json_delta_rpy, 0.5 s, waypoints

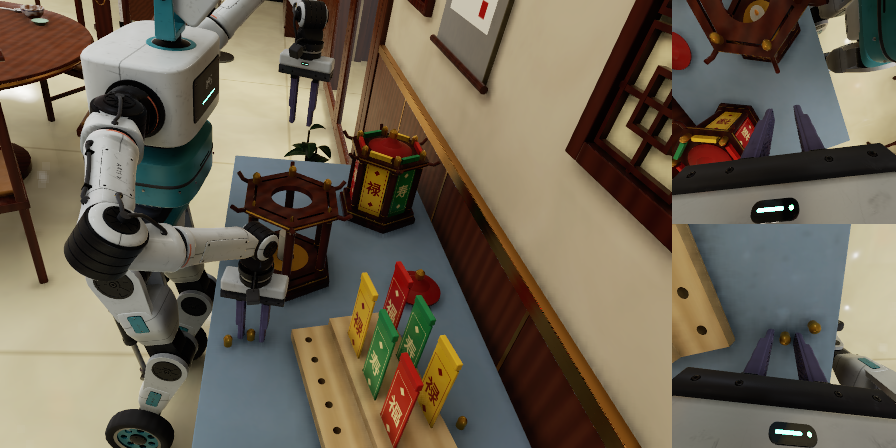R 327 -319 17, 0 1 -100, -100 3 0, 35. L 350 150 328, 0 0 -100, -99 13 0, 35. Base. Camera 431 -1027 834, 4 82 -57, 99 5 15

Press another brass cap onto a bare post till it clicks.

{"right": {"position": {"x": -0.5, "y": -0.9, "z": -1.0}, "rotation": {"roll": 0.1, "pitch": -0.2, "yaw": 0.0}, "grip": 0.00}, "left": {"position": {"x": -0.2, "y": 0.0, "z": 0.0}}, "base": {"forward": 0.0, "left": -0.1, "turn_left": 0.0}}
